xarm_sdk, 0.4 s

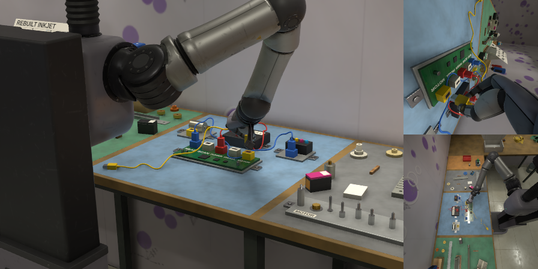R 479 -115 75, 71 0 -71, 2 100 1, 7, tips 14 25 105, 13 51 106, 6 37 53, -8 36 47. Base. Camera -834 -947 611, 76 57 -32, 59 -81 -3
arm.set_servo_cartesian([479.2, -114.9, 75.0, 178.8, 45.0, 178.2])
arm.set_gripper_position(71)
arm.move_thumb(13.7, 25.2, 104.6)
arm.move_index(12.8, 51.5, 105.9)
arm.move_middle(5.5, 37.5, 53.1)
arm.move_ring(-8.4, 36.2, 47.3)
base.move(0.0, 0.0, 0.0)

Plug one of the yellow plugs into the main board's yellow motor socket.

arm.set_servo_cartesian([478.5, -114.6, 73.5, 178.8, 45.3, 178.4])
arm.set_gripper_position(0)
arm.move_thumb(13.7, 31.0, 103.4)
arm.move_index(13.8, 44.5, 103.9)
arm.move_middle(5.5, 37.5, 55.0)
arm.move_ring(-8.3, 35.2, 49.3)
base.move(-0.1, 0.2, 0.0)
